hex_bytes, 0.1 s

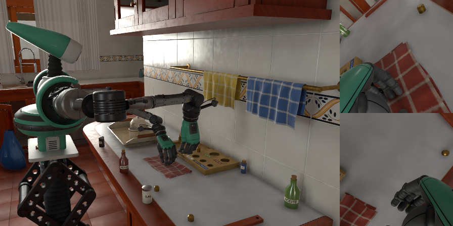R 62 393 1100, -34 65 69, 28 76 -58, 33, tips 15 22 125, 21 71 125, 4 71 125, -12 72 122, -28 74 110. L -31 576 1338, 1 100 -3, -53 3 85, 26, tips 15 -28 124, 21 -68 125, 4 -70 125, -13 -67 122, -28 -69 109. Base. Camera 591, 0 23 97, 100 1 0

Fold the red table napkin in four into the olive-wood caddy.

800800800800800800A748008008008008008008008008008008008008008008007FD7F97BD800800800A167FF819802800800800800800800800800800800800800800800800
